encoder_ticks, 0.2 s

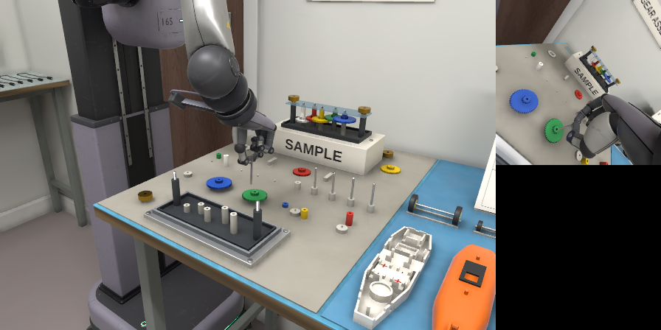R joints 120 0 -16 96 -112 57 27, 456 -148 73, 0 3 -100, 5 100 3, 0, tips 15 33 89, 16 46 91, 5 38 53, -8 35 47. Torso joints 789. Base. Camera 822 -649 342, -55 73 -40, 80 60 0
3413,2053,1869,3146,779,2700,2360,0,15,33,89,16,46,91,5,38,53,-8,35,47,789,0,0,2048

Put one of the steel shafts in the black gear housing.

3423,2124,1799,3166,725,2754,2287,0,15,36,88,16,43,90,5,38,53,-8,35,47,789,0,0,2048
